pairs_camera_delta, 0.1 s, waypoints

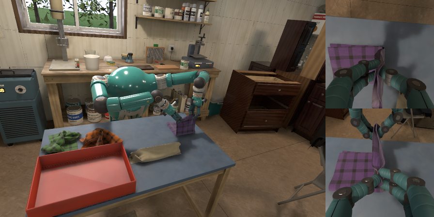R 101 72 1131, 58 60 55, 44 35 -83, 0, tips 0 -6 143, 12 7 144, -12 5 146. L 206 61 1182, -9 94 34, 42 35 -84, 0, tips 0 5 142, 12 -7 145, -12 -9 145. Base. Camera 689, 11 -88 -46

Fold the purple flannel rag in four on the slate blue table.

R: position x=-6 y=+1 z=+11 rotation rx=+0.7 ry=+0.2 rz=+0.0 thumb thumb_x=+0 thumb_y=+15 thumb_z=-8 index index_x=+0 index_y=-12 index_z=-5 middle middle_x=+0 middle_y=-15 middle_z=-8 | L: position x=-3 y=+0 z=+10 rotation rx=+0.4 ry=-0.1 rz=+0.1 thumb thumb_x=+0 thumb_y=-16 thumb_z=-9 index index_x=+0 index_y=+14 index_z=-6 middle middle_x=+0 middle_y=+13 middle_z=-6 | base forward=+0 left=+0 turn_left=+0.0
